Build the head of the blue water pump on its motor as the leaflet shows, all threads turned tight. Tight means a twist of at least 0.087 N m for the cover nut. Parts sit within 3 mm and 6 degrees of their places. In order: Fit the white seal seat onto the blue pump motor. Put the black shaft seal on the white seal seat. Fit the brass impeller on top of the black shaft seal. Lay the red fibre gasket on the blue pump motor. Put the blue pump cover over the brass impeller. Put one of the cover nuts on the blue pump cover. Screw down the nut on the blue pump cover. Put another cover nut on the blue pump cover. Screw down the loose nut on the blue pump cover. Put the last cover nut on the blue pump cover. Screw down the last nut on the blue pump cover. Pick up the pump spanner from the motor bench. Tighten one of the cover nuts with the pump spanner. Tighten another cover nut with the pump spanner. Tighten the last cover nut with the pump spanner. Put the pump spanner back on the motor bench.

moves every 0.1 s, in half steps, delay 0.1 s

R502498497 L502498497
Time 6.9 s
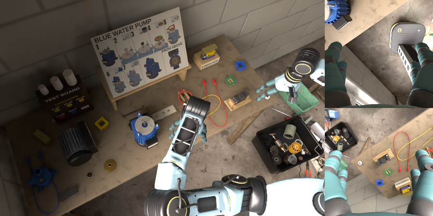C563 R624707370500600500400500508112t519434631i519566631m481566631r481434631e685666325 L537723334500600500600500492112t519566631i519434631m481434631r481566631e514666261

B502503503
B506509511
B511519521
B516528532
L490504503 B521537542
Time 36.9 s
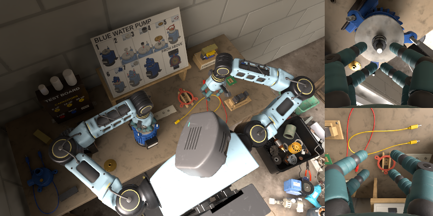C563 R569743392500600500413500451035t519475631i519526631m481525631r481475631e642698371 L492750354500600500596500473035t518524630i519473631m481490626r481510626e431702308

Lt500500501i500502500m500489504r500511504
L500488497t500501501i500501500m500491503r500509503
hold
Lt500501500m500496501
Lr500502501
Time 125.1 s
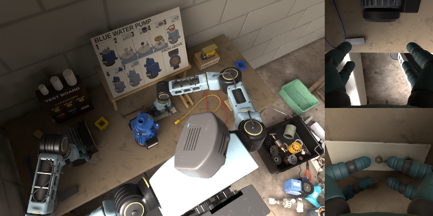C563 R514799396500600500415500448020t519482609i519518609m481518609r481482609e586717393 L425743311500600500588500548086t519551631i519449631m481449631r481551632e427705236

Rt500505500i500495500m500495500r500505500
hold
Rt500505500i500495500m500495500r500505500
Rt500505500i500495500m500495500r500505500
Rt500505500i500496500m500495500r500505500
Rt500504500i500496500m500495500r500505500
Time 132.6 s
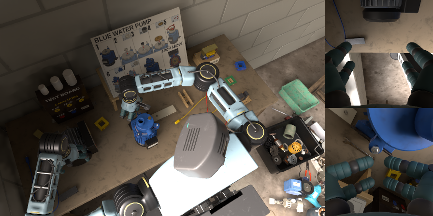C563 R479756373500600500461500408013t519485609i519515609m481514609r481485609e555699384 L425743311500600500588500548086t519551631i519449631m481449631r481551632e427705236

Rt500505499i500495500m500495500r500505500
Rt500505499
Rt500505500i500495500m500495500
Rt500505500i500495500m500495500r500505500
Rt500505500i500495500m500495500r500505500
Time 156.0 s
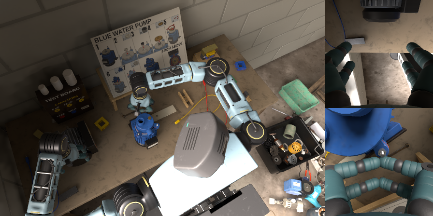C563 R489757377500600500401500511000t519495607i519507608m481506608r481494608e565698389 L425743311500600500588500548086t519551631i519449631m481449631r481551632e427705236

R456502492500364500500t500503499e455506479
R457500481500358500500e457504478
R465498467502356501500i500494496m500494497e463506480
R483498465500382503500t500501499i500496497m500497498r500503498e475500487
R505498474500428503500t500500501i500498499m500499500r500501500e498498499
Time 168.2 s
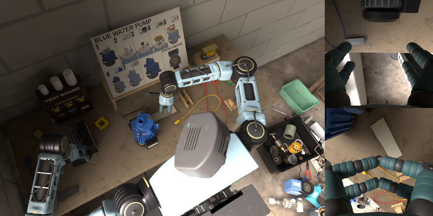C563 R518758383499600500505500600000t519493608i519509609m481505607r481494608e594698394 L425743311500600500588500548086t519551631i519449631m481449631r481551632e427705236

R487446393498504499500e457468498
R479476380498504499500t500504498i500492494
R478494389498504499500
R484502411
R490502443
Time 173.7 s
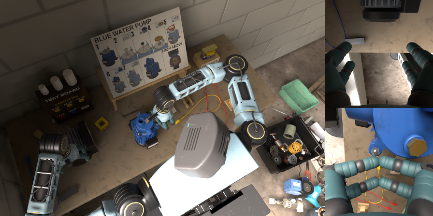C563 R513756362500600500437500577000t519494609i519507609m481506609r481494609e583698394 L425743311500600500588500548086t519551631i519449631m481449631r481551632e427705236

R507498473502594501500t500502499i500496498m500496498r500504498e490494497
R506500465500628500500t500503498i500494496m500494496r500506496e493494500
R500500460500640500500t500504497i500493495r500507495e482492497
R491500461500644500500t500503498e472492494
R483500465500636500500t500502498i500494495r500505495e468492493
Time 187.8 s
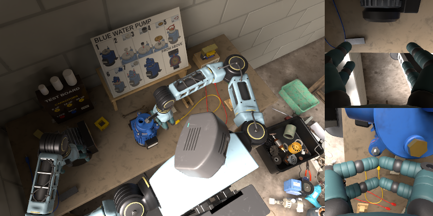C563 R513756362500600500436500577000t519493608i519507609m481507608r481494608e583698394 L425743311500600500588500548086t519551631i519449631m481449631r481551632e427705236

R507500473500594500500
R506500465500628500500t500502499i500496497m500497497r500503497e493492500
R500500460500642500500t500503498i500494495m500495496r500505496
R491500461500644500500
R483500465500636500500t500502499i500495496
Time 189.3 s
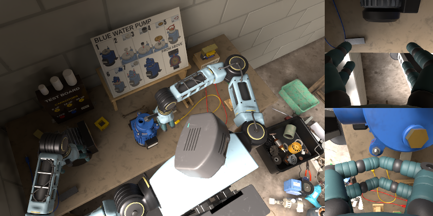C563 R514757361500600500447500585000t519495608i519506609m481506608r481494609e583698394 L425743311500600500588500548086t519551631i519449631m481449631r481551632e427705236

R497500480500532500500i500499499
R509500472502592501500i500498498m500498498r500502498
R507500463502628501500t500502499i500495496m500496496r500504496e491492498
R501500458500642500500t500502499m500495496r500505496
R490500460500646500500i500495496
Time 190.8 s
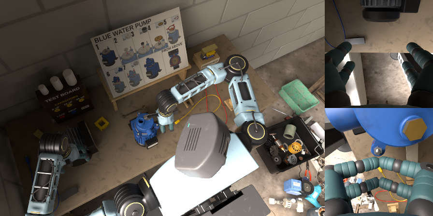C563 R515757360500600500463500593000t519495607i519506608m481506608r481494608e583698394 L425743311500600500588500548086t519551631i519449631m481449631r481551632e427705236

R484500498500458500500t500500501i500499499m500499499r500501499
R497500480502532501500t500499500m500499499
R507500470500592503500t500499500i500498498
R507500463500628500500t500501499i500495496m500496497r500504497e491492498
R501500458500642500500t500502499i500495496m500495496r500505496
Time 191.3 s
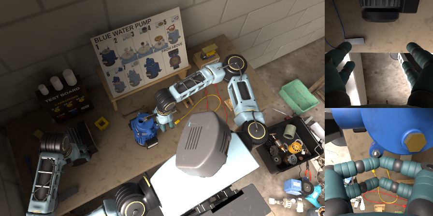C563 R514757359499600500465500594000t519495607i519507609m481506608r481494608e582698394 L426743311500600500588500548086t519551631i519449631m481449631r481551632e427705236

R491498458500644500500t500501499i500495496
R483498462500638500500
R485498469500598500500i500496496m500496497r500504497
R497500478500544500500i500495496
R511500498500468500500r500505497
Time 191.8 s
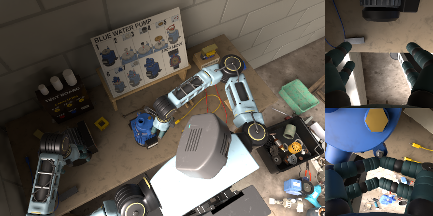C563 R513757352500600501554500584000t519495607i519508609m481506608r481494608e578696393 L426743311500600500588500548086t519551631i519449631m481449631r481551632e427705236

R521500518500410500500t500502500i500493496m500495497e531500505
R521500535500374500500e538502506
R512500544501360498500e531500505
R497500548501356498500t500503499
R486498542501364498500i500494496r500506497
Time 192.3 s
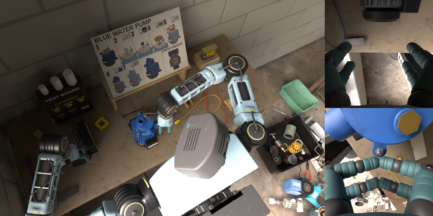C563 R516757357500600500484500599000t519495607i519506608m481506608r481494608e582697394 L425743311500600500588500548086t519551631i519449631m481449631r481551632e427705236

R481500523500404500500t500501499i500496497m500497498r500504498
R483500500500458500500t500500501i500499499m500499500r500501500
R497500480502532501500t500499500r500501499
R509500472502592501500i500498498m500498498r500502498e491494498
R507500463500628500500t500501499i500495496m500496496r500504496e491490498
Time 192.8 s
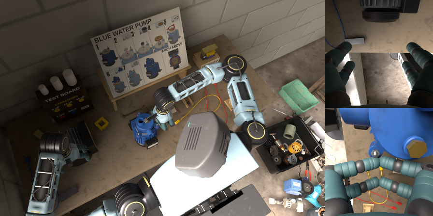C563 R514757360500600500456499590000t519495607i519507609m481507609r481494609e582698394 L426743311500600500588500548086t519551631i519449631m481449631r481551632e427705236

R501500458500642500500m500495496r500505496
R491498458500644500500i500495496
R481498461500638500500m500496497r500504497
R487498468500598500500
R497500478500544500500i500496497r500503497
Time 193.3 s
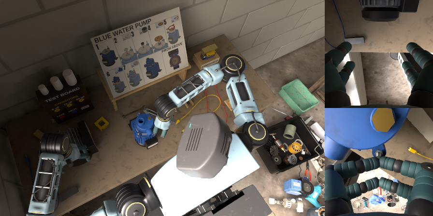C563 R514757353500600500546500589000t519495607i519507608m481506608r481494608e579697393 L426742311500600500588500548086t519551631i519449631m481449631r481551632e427705236

R511500498500468500500t500501499i500494496r500504497
R520500520500410500500e531500505
R521500535500374500500t500502499m500495497r500505497e534504505
R512500544501360498500i500495497e531502505
R498500546501356498500t500503499e518502503
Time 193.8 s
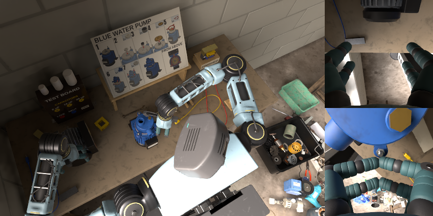C563 R515757355500600500506500600000t519494607i519506608m481506608r481494608e581697394 L425743311500600500588500548086t519551631i519449631m481449631r481551632e427705236

R486500542501364498500
R486498529500404500500t500500501i500499499m500499500r500501500
R493498512500450500500
R500498503r500501499
Rm500499499
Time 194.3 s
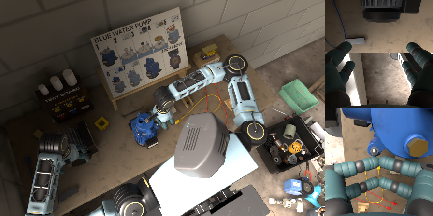C563 R513757362500600500436500577000t519494608i519507609m481506609r481494609e583698394 L425743311500600500588500548086t519551631i519449631m481449631r481551632e427705236

hold
R501500498
R498500493
R494500485499508502500
R501498478499548502500
R509500472499594502500m500498498r500502498
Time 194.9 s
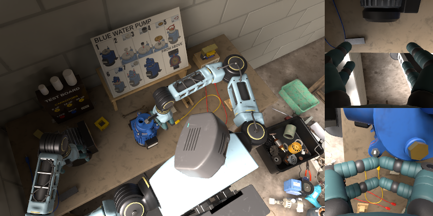C563 R513757361500600500437500578000t519494608i519507609m481507609r481494609e582698394 L425743311500600500588500548086t519551631i519449631m481449631r481551632e427705236

R507500463500628500500t500501498i500495496m500495496r500505496e493492500
R501500458500642500500t500502498
R491498458500644500500t500501499i500495496
R483498462500636500500
R487498470500596500500m500496497r500504497
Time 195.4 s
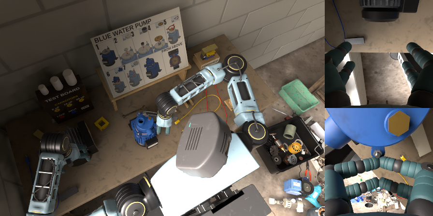C563 R515757355499600500519500598000t519495607i519507608m481506608r481494608e580697393 L426742311500600500588500548086t519551631i519449631m481449631r481551632e427705236

R497500480500542500500
R511500498500468500500m500495497r500505497
R521500518500410500500t500502499i500493496e531500505
R521498535501374498500e534498505
R514498545501360498500
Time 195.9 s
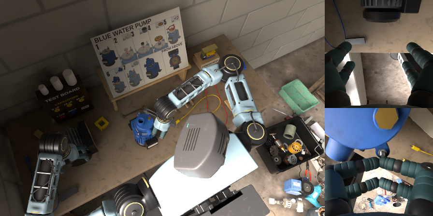C563 R514757352499600500536500593000t519495607i519506608m481506608r481494608e579697393 L425743311500600500588500548086t519551631i519449631m481449631r481551632e427705236

R499500549501356498500t500503499r500506497
R486500542500364500500
R479500522500404500500t500501500i500497498m500497498r500503498
R483500500502458501500t500500501i500499499m500499499r500501499
R497500480502532501500e488494499
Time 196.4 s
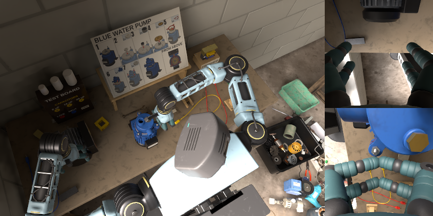C563 R513757362500600500442500581000t519495608i519506609m481506608r481495608e583698394 L425743311500600500588500548086t519551631i519449631m481449631r481551632e427705236

R509500472500592500500t500500499i500498498e491492498
R507500463500628500500t500501499i500495496m500496497r500504497e487492498
R501500458500642500500t500501498i500494495m500495496r500505496e484494498
R491498458500644500500t500500499i500496497m500496497r500503497e474494495
R483498462500638500500t500501499i500496496r500504496e469494495
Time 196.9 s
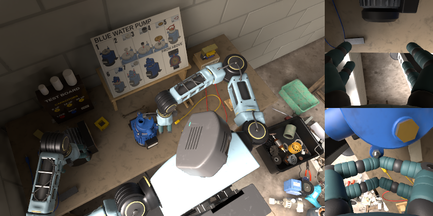C563 R515757357499600500497500600000t519495607i519507608m481506608r481494608e581697394 L426742311500600500588500548086t519551631i519449631m481449631r481551632e427705236

R485498469500598500500t500499500i500497498m500497498r500502498
R498500479500544500500t500502499i500495496m500496497r500504497
R511500498500468500500m500495497r500505497
R521500518500410500500i500493496
R521498535500374500500t500502500m500495497
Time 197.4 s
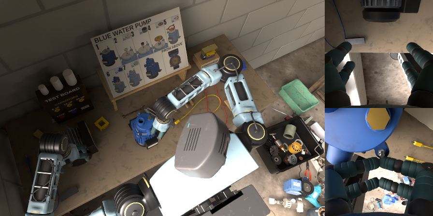C563 R513757352499600500551500586000t519495607i519507608m481506608r481494608e578696393 L425743311500600500588500548086t519551631i519449631m481449631r481551632e427705236

R514500545500360500500e532500504
R497500548500356500500t500503499
R485500541502364501500i500494496m500494497r500506497
R482500521503404500500t500501499i500496497m500497498r500503498
R484498501503458500500t500500501i500499499m500499500r500501500
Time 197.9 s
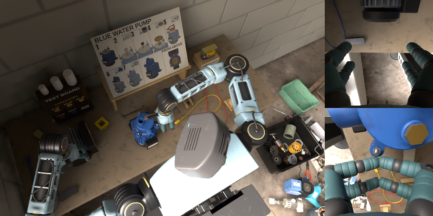C563 R514757360499600500454500589000t519495607i519506609m481506608r481494608e583697394 L425743311500600500588500548086t519551631i519449631m481449631r481551632e427705236

R496498482500532500500r500501499
R507500470499592502500t500501500i500498498m500498498r500502498
R507500463499628502500t500502498i500495496m500496496r500504496e491494498
R500500460500642500500m500495496r500505496e482490497
R490498460500644500500i500495496e474490495
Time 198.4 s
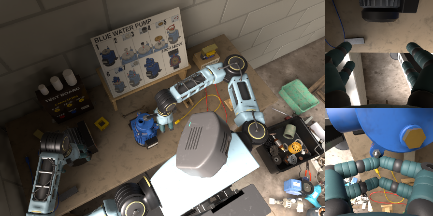C563 R514757358499600500475500597000t519495607i519507609m481506608r481494608e582698394 L426742311500600500588500548086t519551631i519449631m481449631r481551632e427705236

R483498462500638500500m500496497e469492495
R487498468500598500500t500500499r500504497
R497498478498544499500i500496496m500497497
R511500498498470499500t500501499i500494496m500496497
R521500518500410500500i500494496
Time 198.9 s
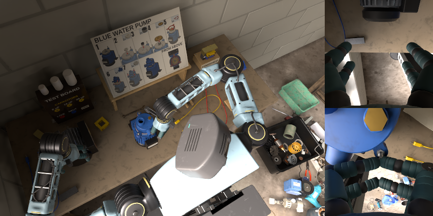C563 R513757351499600500555500583000t519495607i519507609m481506608r481494608e577696393 L425743311500600500588500548086t519551631i519449631m481449631r481551632e427705236

R521500535500372500500t500502500m500495497r500505497
R514500545502360501500i500495497e534504505
R497500548502356501500t500503499e520500503
R483498542503364500500
R481498523501404498500t500501499i500497497m500497498r500503498
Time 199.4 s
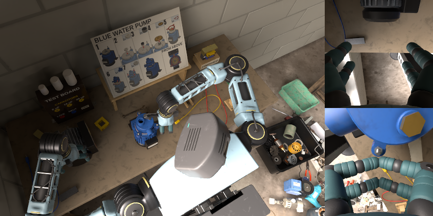C563 R515757359499600500474500596000t519494607i519506608m481506608r481494608e584697394 L425743311500600500588500548086t519551631i519449631m481449631r481551632e427705236

R484498501501458498500t500500501i500499499m500499500r500501500
R499500482500532500500t500499501
R509500472499592502500i500499499m500499499r500501499
R509500462499628502500m500499499
R502500457500642500500t500499500i500498498m500498498r500502498e484492498
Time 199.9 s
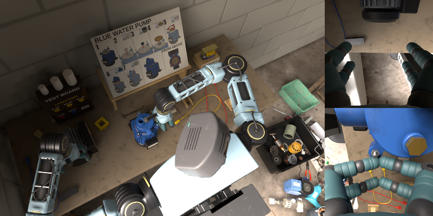C563 R514757360500600500456500590000t519494607i519507609m481507609r481494609e582698394 L426743311500600500588500548086t519551631i519449631m481449631r481551632e427705236

R491500458500644500500t500501499i500496497m500496497r500504497e474488495
R483498462500638500500i500496497m500496497r500504497
R485498469500598500500i500496497r500504497
R495498479500544500500
R510500497500468500500t500501499i500494496m500496497
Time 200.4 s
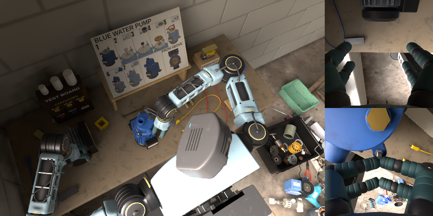C563 R514757352499600500552500586000t519495607i519508609m481506608r481494608e578696393 L426742311500600500588500548086t519551631i519449631m481449631r481551632e427705236

R520500517500410500500m500495497r500505497
R521500533500372500500t500502499i500492495
R513500542501360498500e529504504
R498500546503356500500i500494496e516500502
R485500544502364501500e503498500
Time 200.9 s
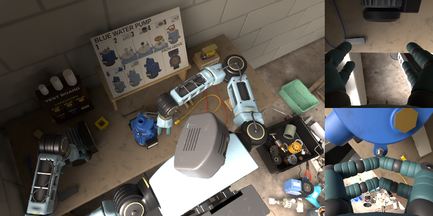C563 R516757356499600500495500600000t519495607i519506608m481506608r481494608e583698394 L425743311500600500588500548086t519551631i519449631m481449631r481551632e427705236

R486498529500404500500t500503499m500494497r500506497e496502499
R493498512500450500500t500501500i500496498m500497498r500504498
Rt500500501i500499499m500499499r500501499
R503500500m500499499
Rm500499499r500501499
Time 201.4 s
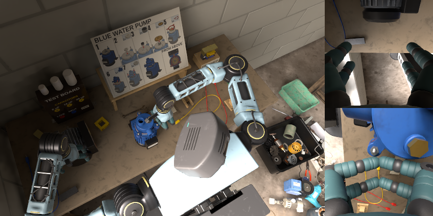C563 R513757362500600500436500577000t519494608i519507609m481506608r481494609e583698394 L425743311500600500588500548086t519551631i519449631m481449631r481551632e427704236

hold
R503496500t500500499r500501499
R506480502500498500500t500496500i500502499m500503500r500497500
R511462508500492500500t500490501i500509500m500509500r500490500
R515464524500462500500t500487501i500513500m500513500r500487500
